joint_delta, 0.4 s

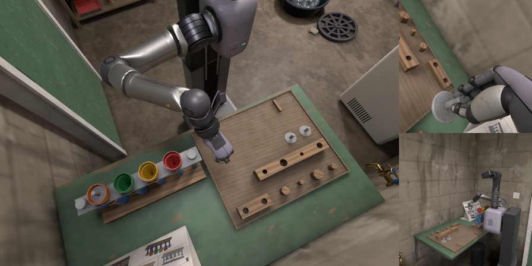R joints 153 86 45 120 -94 -70 27, 452 -278 269, 0 0 -100, 99 14 0, 3, tips 12 30 104, 20 46 106, 4 46 105, -8 36 47. Torso joints 812. Base. Camera 574 -400 869, -33 15 -93, 49 87 -3

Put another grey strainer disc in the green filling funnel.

R561583564436422317539497t502511497i498492497m500496498r500500500 B500500500
